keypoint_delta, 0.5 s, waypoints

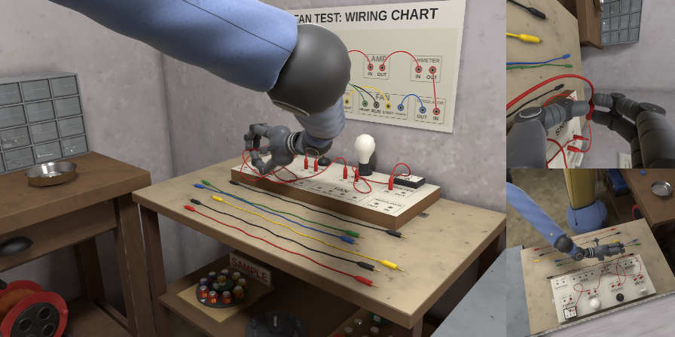R -20 364 1250, -63 28 72, -11 -95 28, 3, tips 0 -13 159, 15 12 160, -15 12 161. Base. Camera 496, -1 32 95, 100 4 0

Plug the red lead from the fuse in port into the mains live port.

R488533490549427551569438545t500517489i500487492m500484491 B500500500
